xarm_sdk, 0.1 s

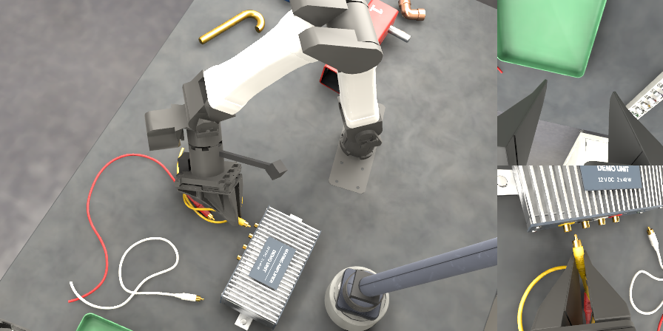R 233 -73 25, -30 55 -78, 16 83 53, 10. L 397 295 113, 3 -1 -100, 6 100 -1, 75. Camera 177 353 1135, 5 -43 -90, -95 -29 8
right.set_servo_cartesian([233.1, -72.9, 24.8, 145.8, -19.8, -178.0])
right.set_gripper_position(110)
left.set_servo_cartesian([397.5, 294.9, 113.2, -179.5, 1.9, 176.8])
left.set_gripper_position(850)

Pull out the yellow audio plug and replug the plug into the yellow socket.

right.set_servo_cartesian([234.1, -76.4, 26.5, 146.1, -19.0, -178.5])
right.set_gripper_position(0)
